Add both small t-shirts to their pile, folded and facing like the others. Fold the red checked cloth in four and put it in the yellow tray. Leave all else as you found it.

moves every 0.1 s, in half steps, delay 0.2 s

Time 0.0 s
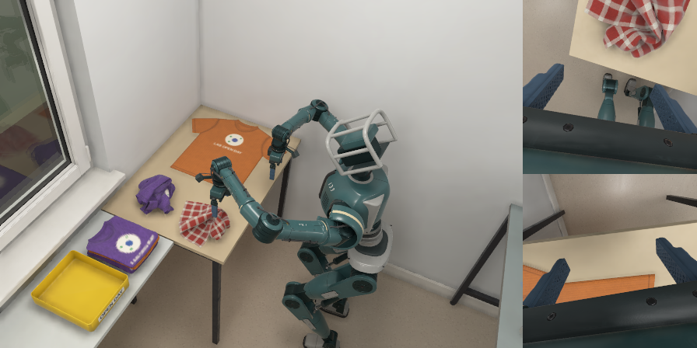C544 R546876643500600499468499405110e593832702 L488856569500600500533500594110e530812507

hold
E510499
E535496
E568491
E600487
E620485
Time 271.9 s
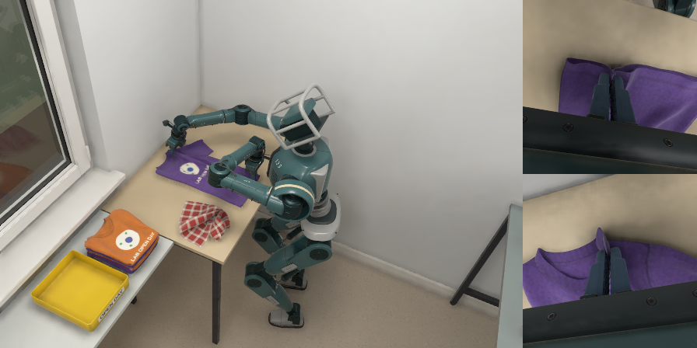C544 R421902691473596508542504591005e506853714 L522902653499600496457496410005e484836591

R489450476493502503500 L491450476493500503500
R486450476494502505500 L488452475493500503500
R485454474493500503500 L487454473493500503500
R486454469493500503500 L486452471493500503500
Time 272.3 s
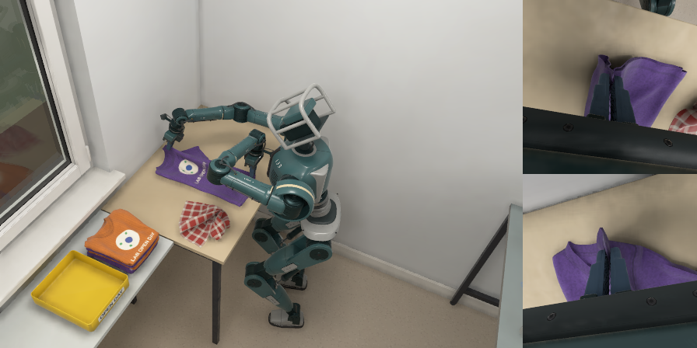C544 R418891686471596503542510590005e504849711 L520890649496600491458490410005e484829589

R485454467493500503500 L485454467491500504500
R482454466494500505500 L484456466491500504500
R481458465493500503500 L483460464492500502500
R482462462493500503500 L482464462492500502500e503466468
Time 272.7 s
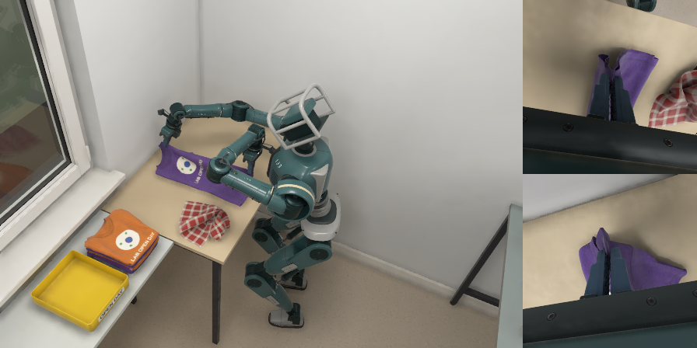C544 R415882681469595498542515589005e501844707 L518881643494599487458485410005e484822584

R481468460493500503500 L481466460493500503500e508452465
R479470459492500506500 L480470458491500504500e508458465
R478472457492500506500 L480474457491500504500e508462465
R477476456491500504500 L478476453491500504500e513456461
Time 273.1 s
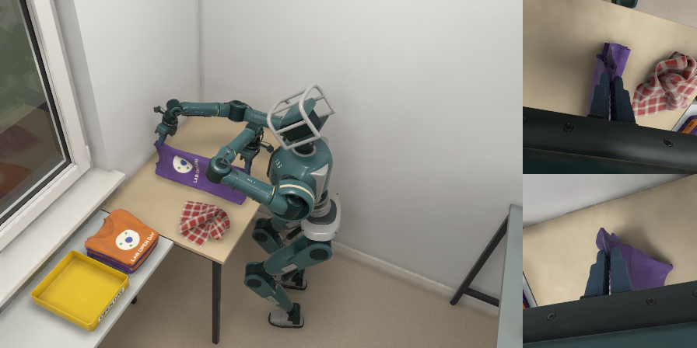C544 R411872672466594493541522588005e499839700 L513872634491598480458478412005e485815577

R477478451491500504500 L477476451491500504500e518452458
R477482451494500505500 L478480453491500504500e519458460
R486488471 L486490471e513476476
R496496491498500501500
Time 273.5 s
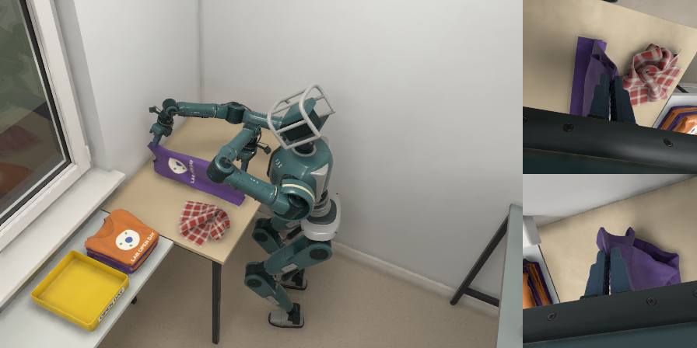C544 R406867662463592486541529587005e496836691 L509866624488596474459471413005e487806568

hold
R498500501
hold
hold
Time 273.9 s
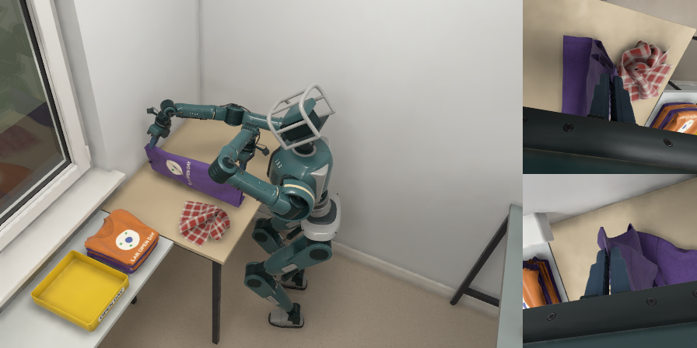C544 R405865658462591485540531586005e496834686 L507865620487595472460469414005e489802565

hold
hold
hold
hold
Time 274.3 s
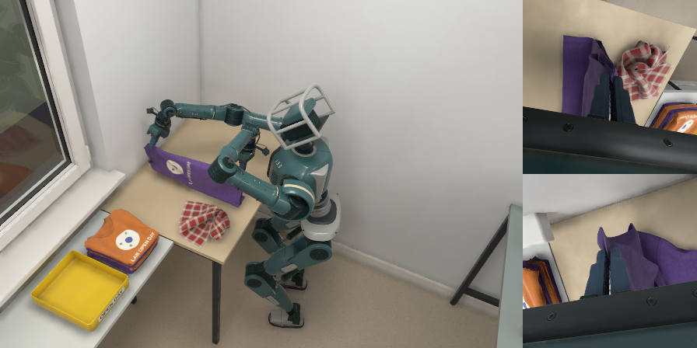C544 R404865658462591485540531586005e495834686 L507865620487595472460469414005e489802565

hold
hold
hold
hold
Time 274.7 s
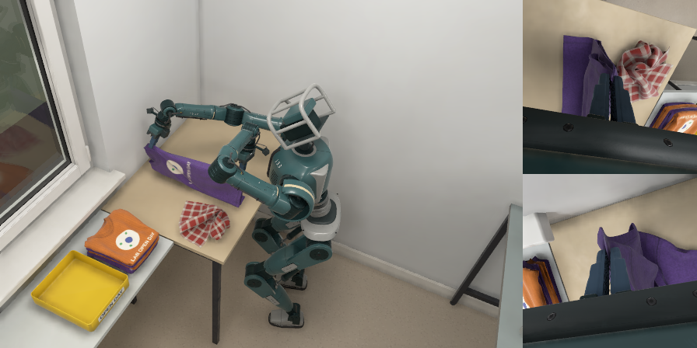C544 R404865658462591485540531586005e495834686 L507865620487595472460469414005e489802565

hold
hold
R507510514 L507508514
R515520528502500499500 L515518528502500499500
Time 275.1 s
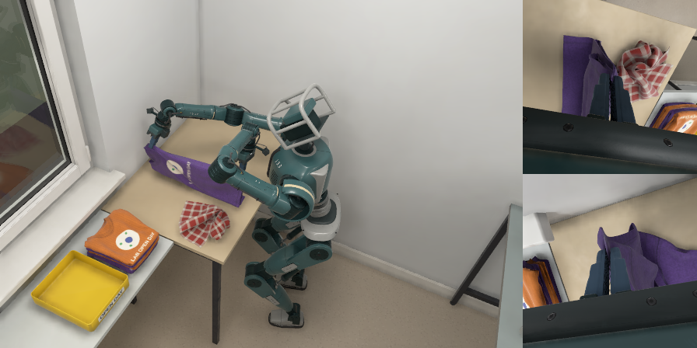C544 R404865658462591485540531586005e495834686 L507865620487595472460469414005e489803565

R517526536504500498500 L518526534
R517526532 L515526533502500499500
R516528530502500499500 L516526530504500498500
R515528533502500499500 L516528530
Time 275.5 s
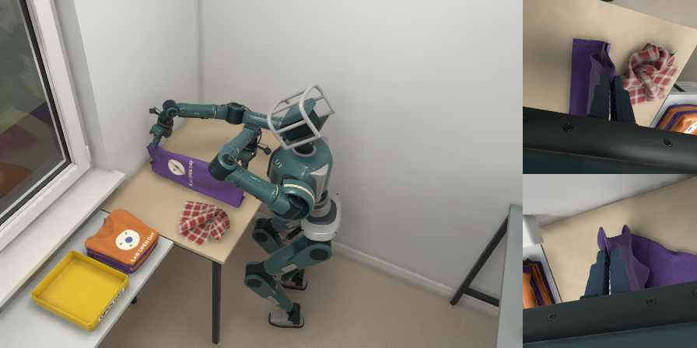C544 R407869663462592486540530586005e497837693 L509868625487595473459470414005e489804571

R515528528503500496500 L514530529504500498500
R515530526 L514530529
R512534525502500499500 L512532525504500498500
R512534525504500498500 L512534525
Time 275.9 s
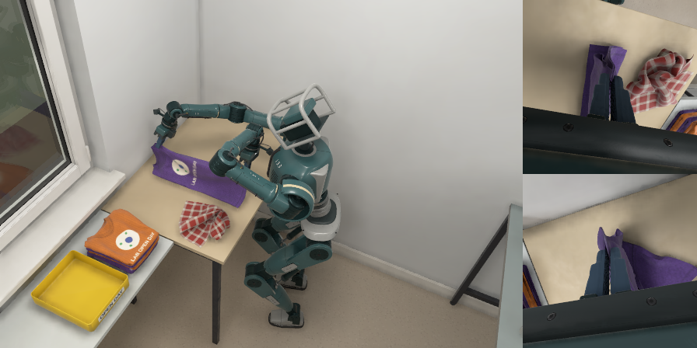C544 R410875669463592488541528587005e499842702 L513875632488596475459472413005e489806578

R511534524 L511534524504500498500
R511536524502500499500 L511534524
R512536525502500499500 L511536524504500498500
R512536525504500498500 L514536524
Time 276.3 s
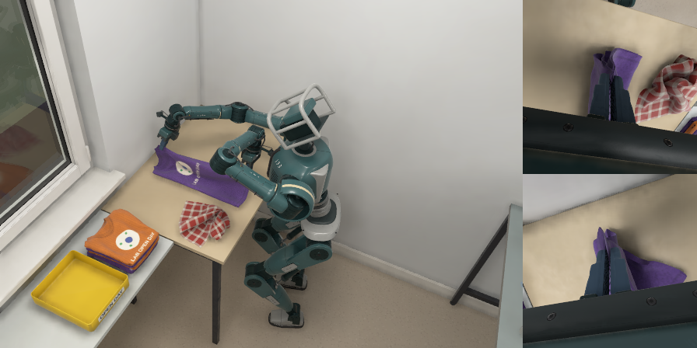C544 R413882675464593490541526587005e501846707 L515882637489597477459474413005e489810584

R511534524504500498500 L511534524504500498500
R512534525 L512532525
R513532527502500499500 L513532527504500498500
R514532529504500498500 L513532527
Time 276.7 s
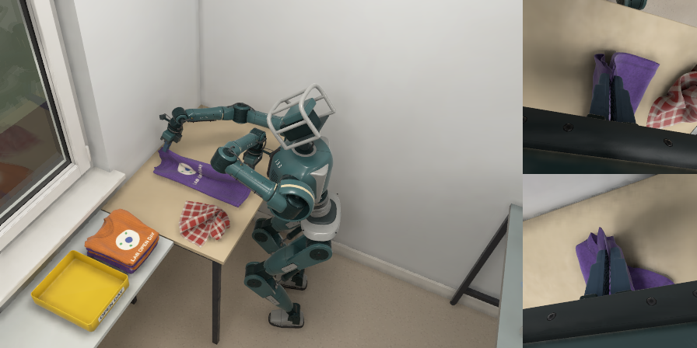C544 R415889679465593491541524588005e504850711 L518889642490597478458476412005e489814590

R513530527504500498500 L513530527504500498500
R514530529504500498500 L514530529
R514530529504500498500 L514530529504500498500
R514530531504500498500 L516530530504500498500
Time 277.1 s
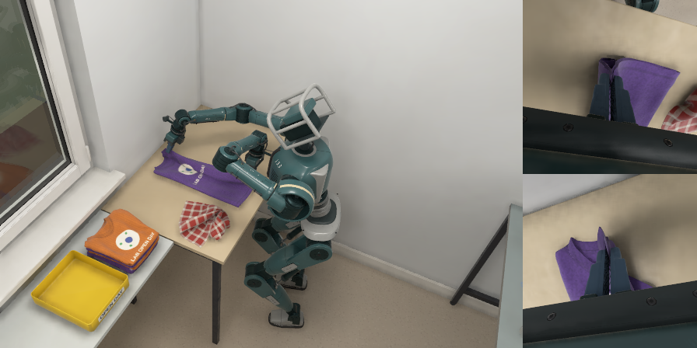C544 R418897686466594494542521588005e507854716 L521896648492598480458479412005e490819596

R515530528 L514528531504500498500
R514526529502500499500 L514526529504500498500
R509516518502500499500 L509516518
hold
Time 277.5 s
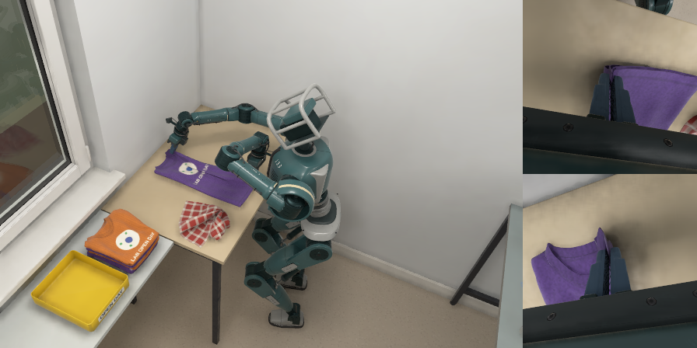C544 R421902692467594496542519589005e511856720 L523902654492598482458481411005e493823603

hold
hold
hold
hold
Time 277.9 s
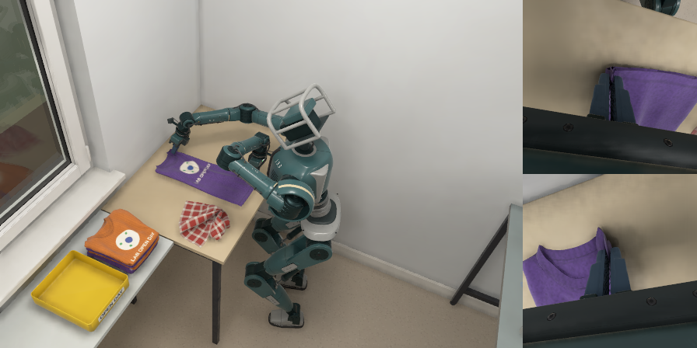C544 R422905695467594496542518589005e512857721 L525905657493598484458482411005e493825605

R500500500500500500522 L500500500500500500522
hold
hold
hold
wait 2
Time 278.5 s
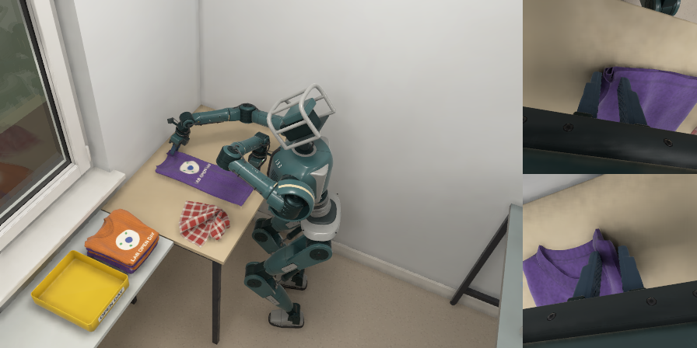C544 R422905695467594497542518589027e512857721 L525905657493598484458482411026e493825605

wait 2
R502478504500500500505 L502480504500500500505
R505458506500500500509 L503460507500500500509
R511446504497506499500 L497450504504496500500
R516448501494514496506 L486448498508490498506
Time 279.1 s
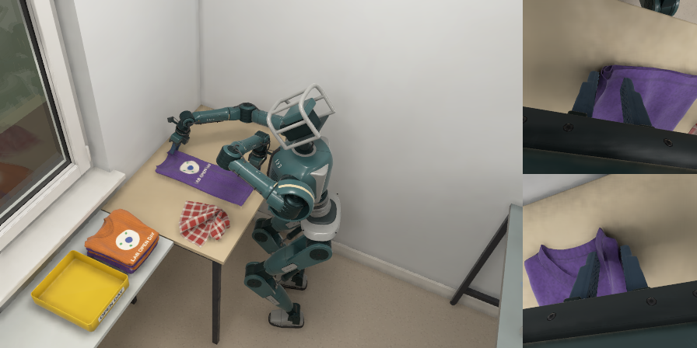C544 R422904695467594497542518589028e512857721 L525903657493598484458482411029e494824604

R526446494491520495500 L462446489512484497500
R536446487490524494503 L440446484514480496503
R540458486490528494500 L432458483514476496500
R539476484488530493500 L437476483512474497500
